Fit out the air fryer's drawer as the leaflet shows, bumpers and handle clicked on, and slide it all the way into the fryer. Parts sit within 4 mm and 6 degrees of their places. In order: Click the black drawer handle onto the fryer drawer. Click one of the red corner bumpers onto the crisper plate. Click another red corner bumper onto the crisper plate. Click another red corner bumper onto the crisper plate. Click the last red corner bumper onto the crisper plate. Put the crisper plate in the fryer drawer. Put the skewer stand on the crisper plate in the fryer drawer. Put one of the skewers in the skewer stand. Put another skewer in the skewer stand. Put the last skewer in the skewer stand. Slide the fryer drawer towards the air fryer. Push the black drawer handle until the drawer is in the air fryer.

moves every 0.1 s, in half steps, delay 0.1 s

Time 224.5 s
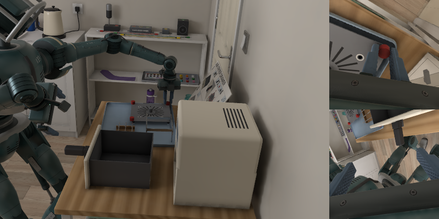C526 R426628494516570569496570429110e350620440 L515694665500600500597500524020e442620674

L500496500
L500490500
hold
hold
hold
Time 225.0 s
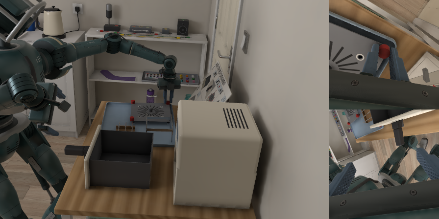C526 R426628494516570569496570429110e350620440 L515693665500600500597500524020e442620675

L500502498
L500506498500500500510
hold
L498502500
hold
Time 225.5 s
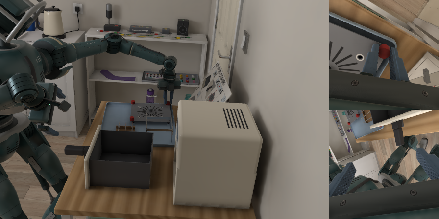C526 R426628494516570569496570429110e350620440 L515694665500600500597500524020e442620675

hold
hold
hold
hold
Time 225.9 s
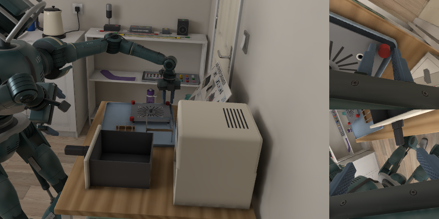C526 R426628494516570569496570429110e350620440 L515694665500600500597500524030e442620675

L496478494500504500500
L490460486500512500500
L481460472500534500500
L471474459500556500500
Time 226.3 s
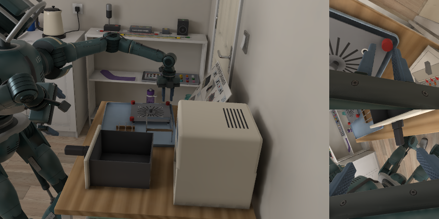C526 R426628494516570569496570429110e350620440 L513688663500600500598500518030e441619676

L465486451500564500500
L463492449500564500500
L467496453500566500500
L471498457500568500500e492498506
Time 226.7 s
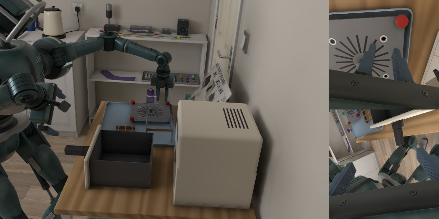C526 R426628494516570569496570429110e350620440 L506685652501600500596499471030e436620680

L469500457500568502500e494494504
L467498453498568502500
L465498451498568500500
L465500451500568500500
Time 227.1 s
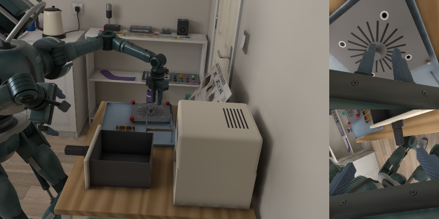C526 R426628494516570569496570429110e350620440 L499685643500600500569499428030e435619681

L465500451500568500500
L465500449500568500500
L463500447500566502500
L461500445500568502500
